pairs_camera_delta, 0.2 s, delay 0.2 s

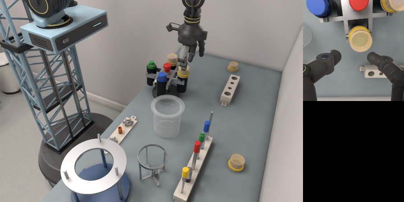R 154 -169 1016, 0 73 68, 48 -60 64, 47, tips 0 -35 174, 30 102 174, 0 36 178, -30 96 175. Base. Camera 746, 0 -76 -65

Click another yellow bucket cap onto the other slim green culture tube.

position x=+38 y=+46 z=-80 rotation rx=+0.1 ry=-3.7 rz=-2.8 grip=+13 thumb thumb_x=+0 thumb_y=-8 thumb_z=+2 index index_x=+0 index_y=+18 index_z=-12 middle middle_x=+0 middle_y=+4 middle_z=+0 ring ring_x=+0 ring_y=+26 ring_z=-17 | base forward=+0 left=+0 turn_left=+0.0
